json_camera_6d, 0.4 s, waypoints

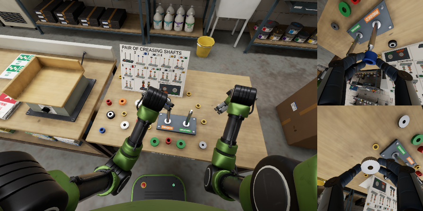R 344 10 768, -15 38 91, -79 51 -35, 35, tips 0 -27 145, 12 25 146, -12 25 146. L 44 -9 728, 46 25 85, -64 -57 51, 21, tips 0 20 144, 12 -19 146, -12 -17 146. Base. Head 0 58. Camera 857, 0 -52 -85
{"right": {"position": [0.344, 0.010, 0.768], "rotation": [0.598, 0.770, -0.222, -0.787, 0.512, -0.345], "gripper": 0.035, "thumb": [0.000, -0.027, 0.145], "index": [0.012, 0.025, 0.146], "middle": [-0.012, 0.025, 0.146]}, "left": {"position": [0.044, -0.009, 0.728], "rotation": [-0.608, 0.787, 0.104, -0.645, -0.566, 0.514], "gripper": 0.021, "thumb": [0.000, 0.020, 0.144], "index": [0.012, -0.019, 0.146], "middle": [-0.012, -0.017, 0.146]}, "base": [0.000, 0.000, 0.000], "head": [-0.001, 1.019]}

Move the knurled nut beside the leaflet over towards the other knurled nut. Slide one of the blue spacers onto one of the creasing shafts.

{"right": {"position": [0.362, 0.089, 0.791], "rotation": [0.129, 0.932, -0.339, -0.990, 0.104, -0.091], "gripper": 0.020, "thumb": [0.000, -0.007, 0.139], "index": [0.012, 0.009, 0.141], "middle": [-0.012, 0.010, 0.141]}, "left": {"position": [0.052, -0.011, 0.728], "rotation": [-0.611, 0.784, 0.108, -0.639, -0.569, 0.518], "gripper": 0.006, "thumb": [0.000, 0.007, 0.140], "index": [0.012, -0.004, 0.141], "middle": [-0.012, -0.007, 0.142]}, "base": [0.000, 0.000, 0.000], "head": [0.000, 1.019]}
